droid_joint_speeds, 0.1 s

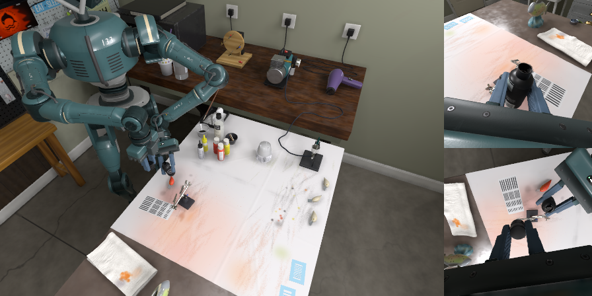R joints 87 -9 -91 55 -93 88 -164, 499 101 1010, 0 -1 -100, -75 67 -1, 24. L joints 71 43 -124 120 -14 -74 -78, 451 157 894, 86 -7 -51, -20 -96 -20, 30. Torso joints 473. Camera 1151 163 1723, -65 21 -73, 32 95 -2

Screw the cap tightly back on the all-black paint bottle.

[-0.12, -0.05, -0.07, -0.12, -0.06, -0.11, -0.05, 0.84, 0.04, -0.06, -0.04, -0.40, -0.66, 0.64, 0.11, 0.81, 0.000]
